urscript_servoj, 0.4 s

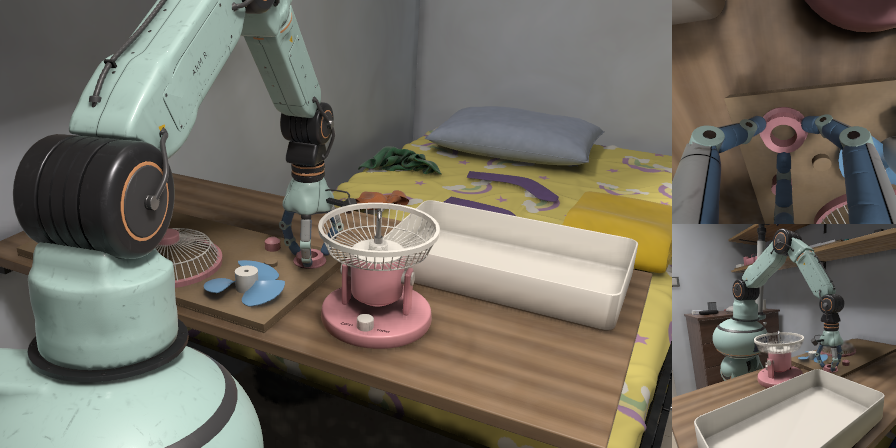R joints 16 47 91 3 35 -138, 513 -153 37, 0 0 -100, -50 87 -1, 46, tips 0 -31 147, 27 15 147, -27 15 147. Torso joints 291. Base. Camera -675 -297 628, 91 7 -41, 8 -100 0
servoj([0.2755, 0.8201, 1.5920, 0.0506, 0.6096, -2.4100])
rq_move(172)
set_thumb([0.000, -0.031, 0.147])
set_index([0.027, 0.015, 0.147])
set_middle([-0.027, 0.015, 0.147])
set_torso([0.291])
set_base([0.000, 0.000, 0.0000])

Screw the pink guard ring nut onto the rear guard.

servoj([0.2758, 0.8089, 1.5956, 0.0500, 0.6172, -2.4096])
rq_move(206)
set_thumb([0.000, -0.014, 0.140])
set_index([0.004, 0.002, 0.136])
set_middle([-0.004, 0.002, 0.136])
